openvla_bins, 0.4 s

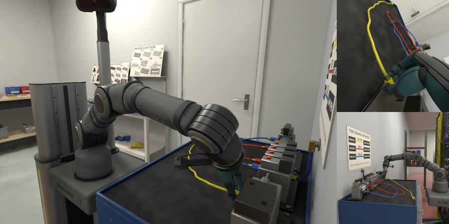R 149 182 436, 24 96 15, 42 -25 87, 13, tips 14 28 103, 18 53 106, 4 55 105. Base. Camera 324, 0 -98 -20

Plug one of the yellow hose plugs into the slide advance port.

118 116 127 128 134 132 94 128 125 128 128 131 128 128 130 128 128 128 128
